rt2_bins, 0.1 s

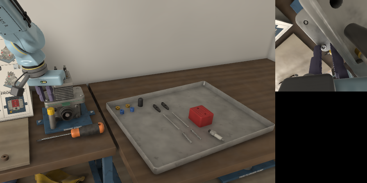R 541 -132 104, 8 -12 -99, -40 -91 8, 17. Base. Camera -201 -146 507, 81 -33 -48, -36 -93 3

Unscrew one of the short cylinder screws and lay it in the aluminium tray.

0 129 127 127 132 122 90 195 128 128 128
